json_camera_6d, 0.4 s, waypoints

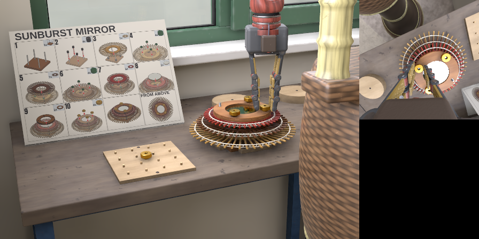R 203 -44 1204, 4 94 33, -100 3 2, 24. Camera 474, -3 -94 -33
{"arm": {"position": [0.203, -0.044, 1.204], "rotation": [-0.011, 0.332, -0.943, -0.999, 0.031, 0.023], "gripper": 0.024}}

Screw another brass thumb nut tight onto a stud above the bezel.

{"arm": {"position": [0.203, -0.045, 1.204], "rotation": [-0.791, 0.227, -0.568, -0.611, -0.244, 0.753], "gripper": 0.012}}
